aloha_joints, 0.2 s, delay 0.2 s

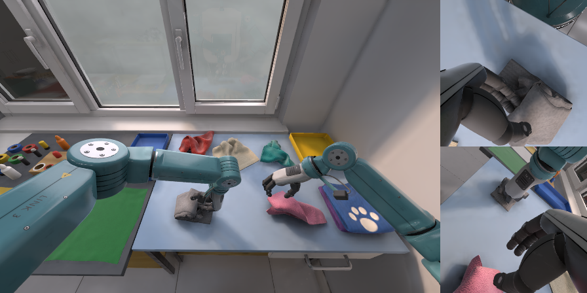R joints 40 43 -31 105 78 -79 -43, 464 -197 818, 0 0 -100, 21 98 0, 40, tips 15 19 124, 21 74 125, 4 75 126. L joints 87 4 -107 81 70 -87 -25, 464 83 764, 26 79 -56, 17 54 83, 27, tips 15 -26 124, 21 -69 125, 4 -68 125. Torso joints 244. Base. Head 0 43. Camera 177 0 1303, 73 0 -68, 0 -100 0
[1.513, 0.066, -1.876, 1.408, 1.220, -1.517, -0.438, 0.28, 0.015, -0.026, 0.124, 0.021, -0.069, 0.125, 0.004, -0.068, 0.125, 0.691, 0.751, -0.534, 1.835, 1.355, -1.376, -0.749, 0.42, 0.015, 0.019, 0.124, 0.021, 0.074, 0.125, 0.004, 0.075, 0.126, 0.244, 0.000, 0.000, 0.000, 0.001, 0.749]

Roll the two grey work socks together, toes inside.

[1.514, 0.063, -1.874, 1.410, 1.222, -1.521, -0.436, 0.26, 0.016, -0.026, 0.124, 0.021, -0.068, 0.125, 0.004, -0.068, 0.125, 0.691, 0.751, -0.534, 1.835, 1.355, -1.376, -0.749, 0.41, 0.015, 0.020, 0.124, 0.021, 0.074, 0.125, 0.004, 0.074, 0.126, 0.244, 0.000, 0.000, 0.000, 0.001, 0.749]
